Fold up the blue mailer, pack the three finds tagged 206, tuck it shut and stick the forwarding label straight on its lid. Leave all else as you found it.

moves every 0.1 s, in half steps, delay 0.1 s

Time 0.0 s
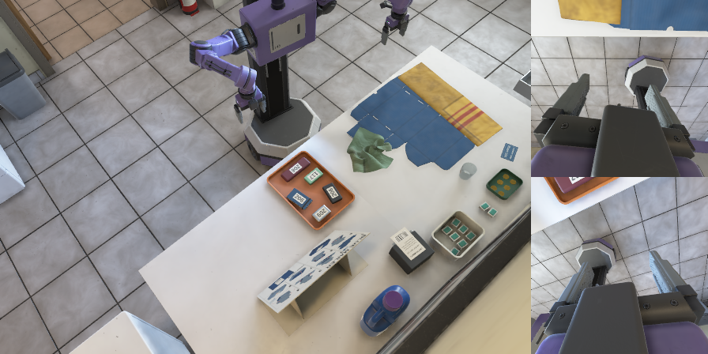C560 R466834515500600500413500450094e415804577 L628856636500600500413500450094e552776661

hold
E491499
E467497
E434494
E400491
E374488
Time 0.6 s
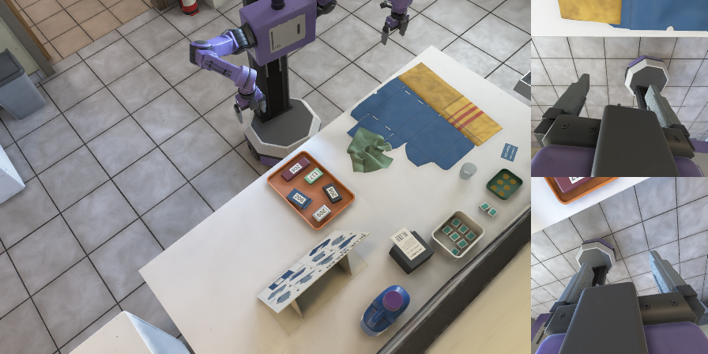C560 R466834516500600500413500450094e415804577 L628856636500600500413500450094e552776661

E362487
E365487
E384489
E416492
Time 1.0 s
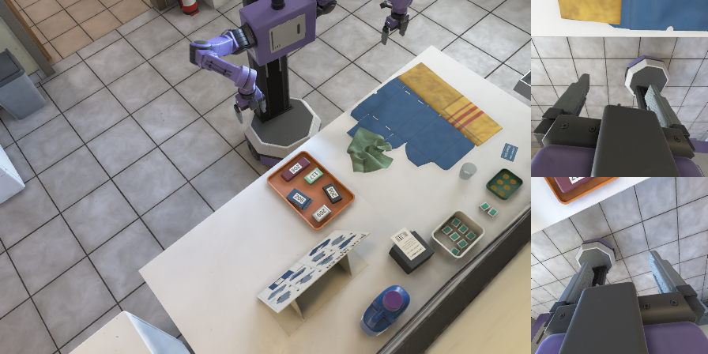C560 R466834515500600500413500450094e415804577 L628856636500600500413500450094e552776661

hold
hold
hold
hold
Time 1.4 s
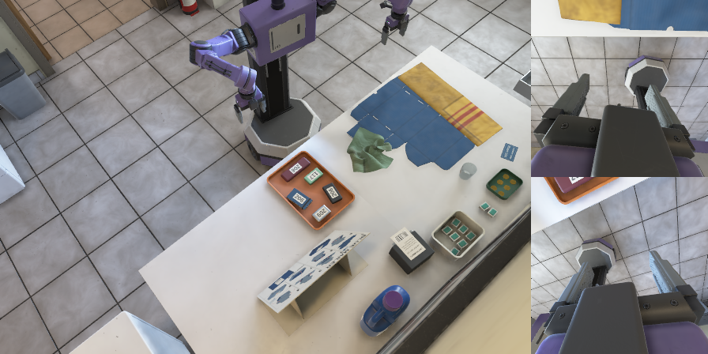C560 R466834515500600500413500450094e415804577 L628856636500600500413500450094e552776661

hold
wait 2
E507503
E530511
E563522
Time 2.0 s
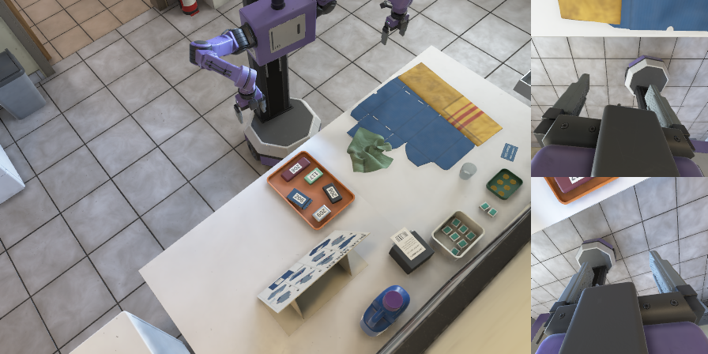C560 R466834515500600500413500450094e415804577 L628856636500600500413500450094e552776661

E595533
E615540
E615540
E594533
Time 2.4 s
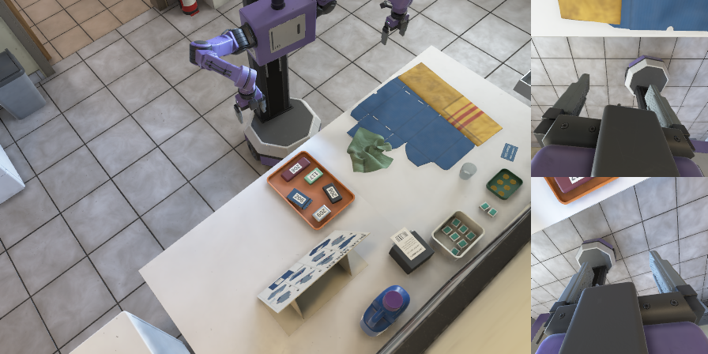C560 R466834515500600500413500450094e415804577 L628856636500600500413500450094e552776661

E560521
hold
hold
hold
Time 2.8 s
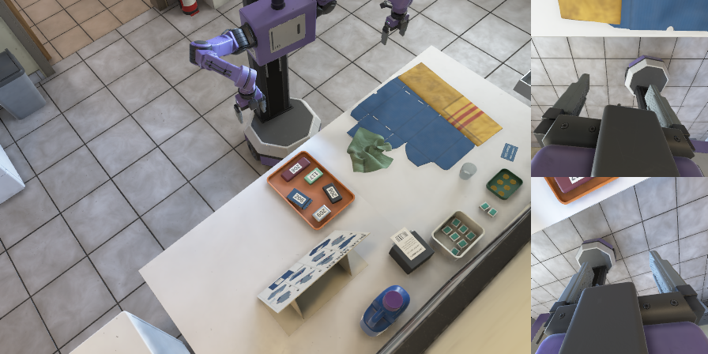C560 R466834516500600500413500450094e415804577 L628856636500600500413500450094e552776661

hold
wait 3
L501502498501500498500
L505506491504502498500e507500498
L511512481507504495500e515502498
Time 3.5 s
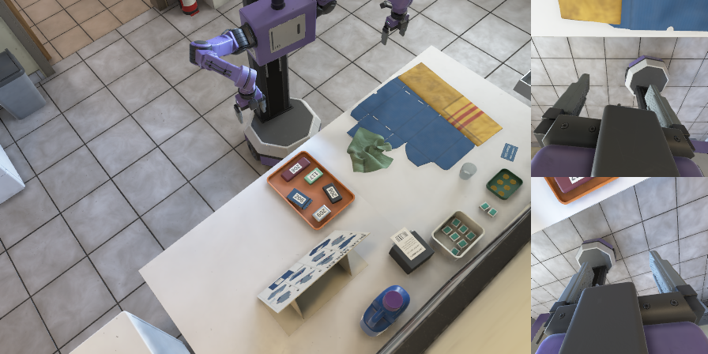C560 R466834515500600500413500450094e415804577 L628856636500600500413500450094e552776661

L516520466509506492500e525502498
L521526452513508488500e532506494
L525530435512510484500e539508492
L528532413508512478500e546510490
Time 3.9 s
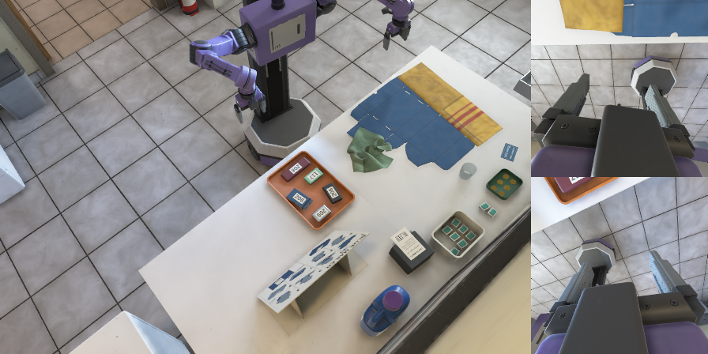C560 R466834516500600500413500450094e415804577 L631859630505600507412508454094e556777661

L530530390501516474500e553512491
L525528362494520471500e559516490
L515522337483524471500e566520491
L496516313473530473500e573526492
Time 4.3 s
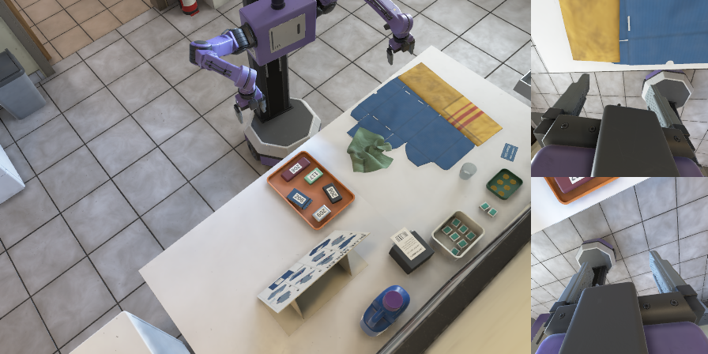C560 R466834515500600500413500450094e415804577 L636865610521597507410522463094e565779659

L473510303466538481500e579532495
L449508309467548489500e585540494
L429508332473556500500e588548497
L420506364482564505500e589554501
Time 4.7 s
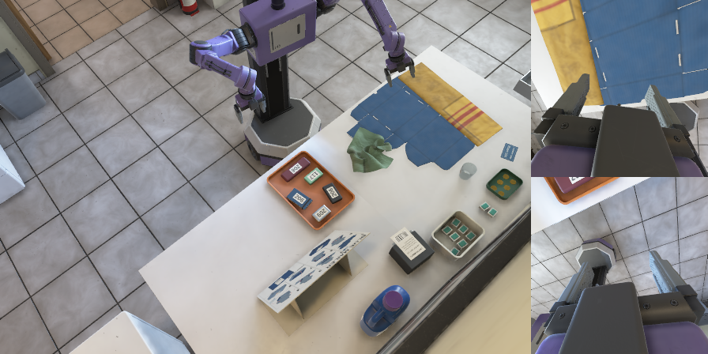C560 R466834515500600500413500450094e415804577 L633867581530594487406527477094e578785657

L421504396488570508500e590560507
L433494425492572506500e587564513
L453484448493572502500e583568517
L479472466493566499500e579570522
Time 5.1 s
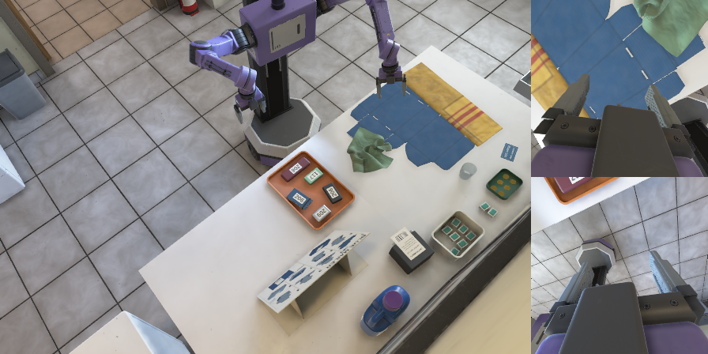C560 R466834515500600500413500450094e415804577 L618867559516594468404523519094e593795657

L506464481491560495500e573568526
L529460494491550492500e564566530
L550458507489542488500e556562533
L563460516489534488500e548556534
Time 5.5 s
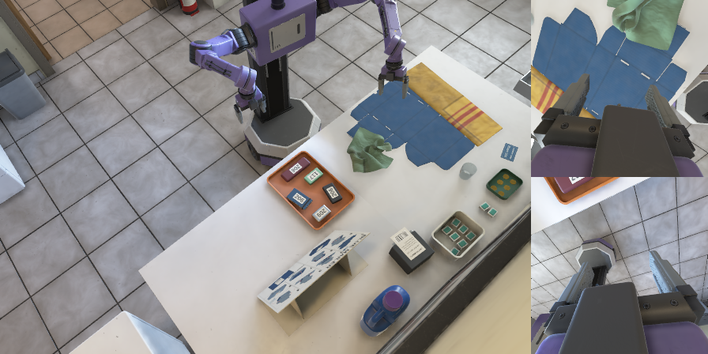C560 R466834515500600500413500450094e414804577 L619861556506592460418527550094e606807661

L571462522491528486500e539550534
L571468528492520488500e533542529
L570474529495514488500e526536528
L560478529496510489500e520528526
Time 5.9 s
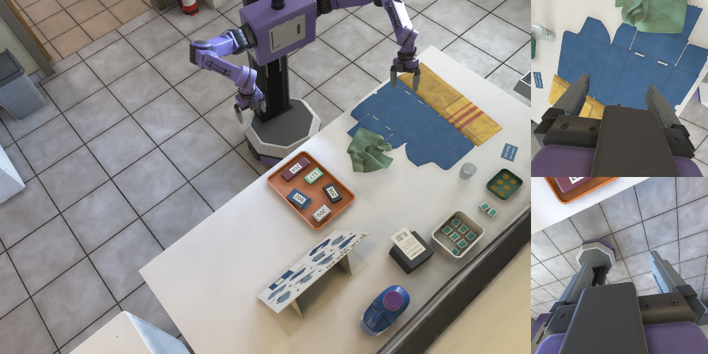C560 R466834515500600500413500450094e415804577 L631855560506589454429536561094e614816667

L547484522497508492500e514520517
L531490516e509514514
L516496509500502497500
hold
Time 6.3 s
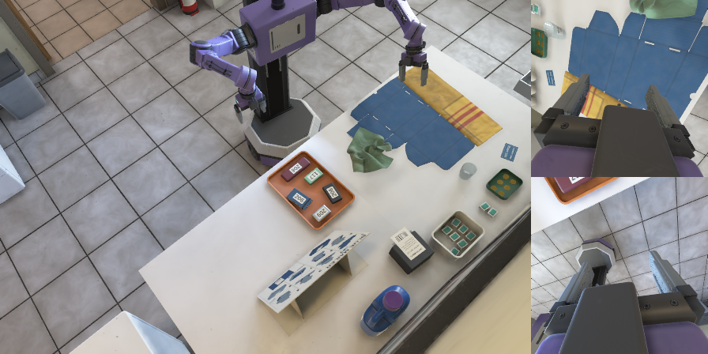C560 R466834515500600500413500450094e415805577 L639852564508588452434540563094e617820670

hold
hold
hold
hold
R501502498499498502500
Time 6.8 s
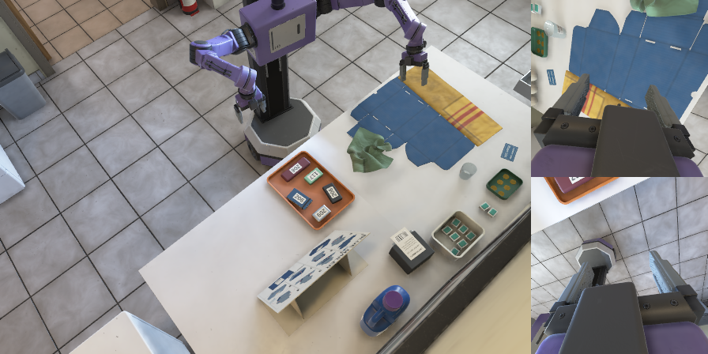C560 R466834515500600500413500450094e415804577 L640852564509588453434541563094e617820670

R501510493493488508500
R506524481486470519500
R511540467478446534500e521502489
R520552453472420550500e529506483
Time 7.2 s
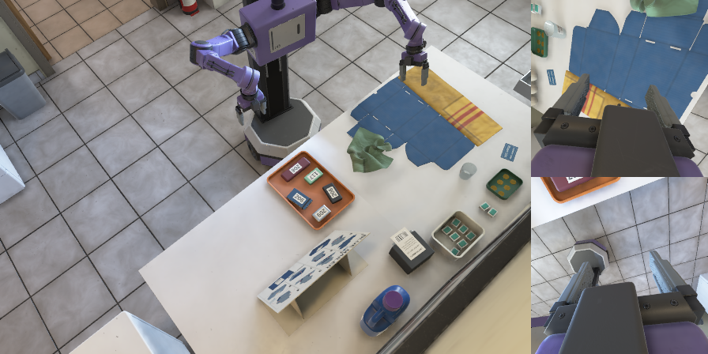C560 R467837514494600495419492442094e415804576 L640852564509588453434541563094e617820670

R534558442467396565500e535510478
R557558435466372579500e541512475
R586556435465350594500e548516473
R625554448466332609500e553522470
